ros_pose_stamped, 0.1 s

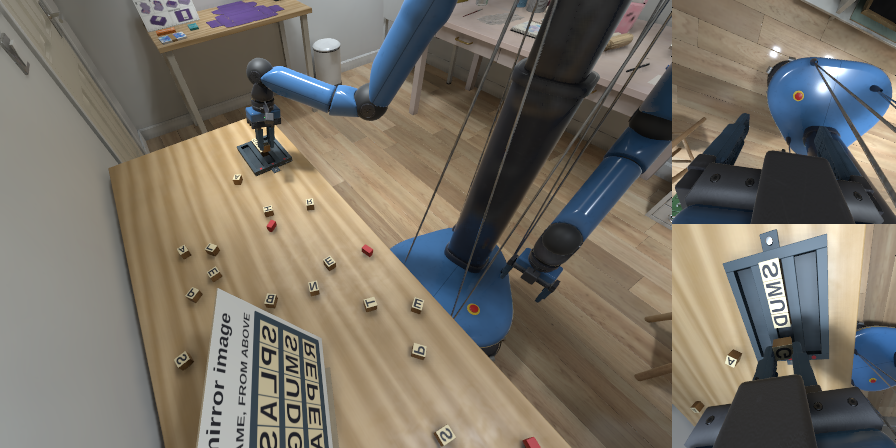R 345 -630 850, 18 -4 -98, -95 25 -18, 25. L 134 211 625, 0 0 -100, -8 -100 0, 94. Base. Camera 777 141 1448, -43 -47 -77, -68 73 -6
right_pose: {position: {x: 0.3452, y: -0.6302, z: 0.8499}, orientation: {x: -0.607, y: 0.789, z: -0.070, w: 0.059}}
right_gripper: {position: 0.0247}
left_pose: {position: {x: 0.1335, y: 0.2107, z: 0.6249}, orientation: {x: -0.999, y: 0.041, z: 0.001, w: 0.000}}
left_gripper: {position: 0.0940}
base: {forward: 0.0000, left: 0.0000, turn_left: 0.000}

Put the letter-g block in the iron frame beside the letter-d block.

right_pose: {position: {x: 0.3445, y: -0.6337, z: 0.8427}, orientation: {x: -0.607, y: 0.789, z: -0.071, w: 0.057}}
right_gripper: {position: 0.0147}
left_pose: {position: {x: 0.1336, y: 0.2111, z: 0.6248}, orientation: {x: -0.999, y: 0.041, z: 0.001, w: 0.000}}
base: {forward: 0.0001, left: -0.0001, turn_left: 0.000}
